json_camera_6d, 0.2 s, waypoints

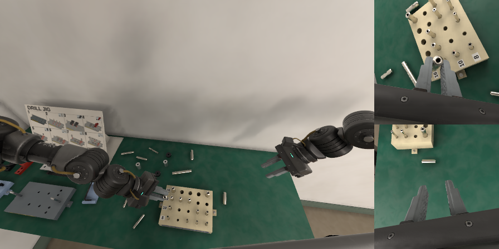R 305 174 545, -57 59 56, -8 -73 68, 30. L -92 271 549, 63 50 59, -59 81 -5, 15. Base. Camera 726, 0 -68 -73
{"right": {"position": [0.305, 0.174, 0.545], "rotation": [-0.816, -0.344, -0.464, -0.081, -0.726, 0.683], "gripper": 0.030}, "left": {"position": [-0.092, 0.271, 0.549], "rotation": [0.503, 0.321, -0.802, -0.590, 0.806, -0.048], "gripper": 0.015}, "base": [0.000, 0.000, 0.000]}

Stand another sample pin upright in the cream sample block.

{"right": {"position": [0.304, 0.174, 0.544], "rotation": [-0.816, -0.344, -0.464, -0.081, -0.727, 0.682], "gripper": 0.030}, "left": {"position": [-0.045, 0.259, 0.566], "rotation": [0.620, -0.064, -0.782, -0.428, 0.808, -0.405], "gripper": 0.000}, "base": [0.000, 0.000, 0.000]}
